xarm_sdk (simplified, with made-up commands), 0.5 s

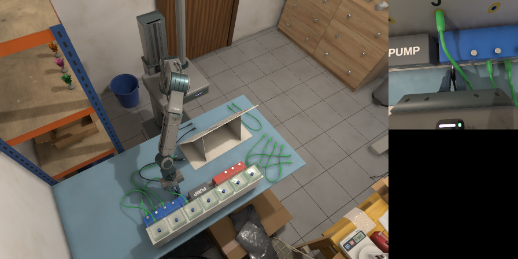R 654 -300 45, 47 0 -88, -1 -100 0, 11. Base. Camera 1020 -444 1266, -45 29 -84, 52 85 2
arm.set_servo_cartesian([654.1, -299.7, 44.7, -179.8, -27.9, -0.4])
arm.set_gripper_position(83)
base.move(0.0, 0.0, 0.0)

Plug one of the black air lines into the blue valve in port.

arm.set_servo_cartesian([671.0, -299.5, 44.5, -179.9, -27.9, -0.3])
arm.set_gripper_position(1)
base.move(-0.2, 0.0, 0.0)
